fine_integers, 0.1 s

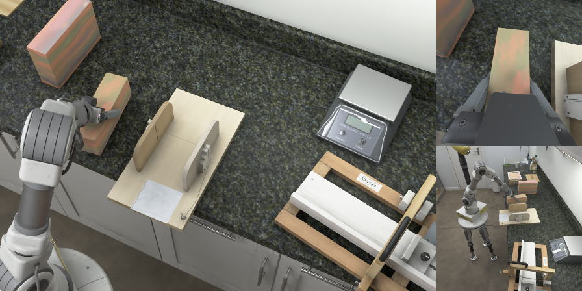R 375 393 62, 51 43 -74, 65 -76 0, 67. Camera 185 -552 1298, 27 46 -85, 85 -52 -1
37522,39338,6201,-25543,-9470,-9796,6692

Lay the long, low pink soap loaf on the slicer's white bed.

37428,39301,6898,-25517,-9465,-9842,5684
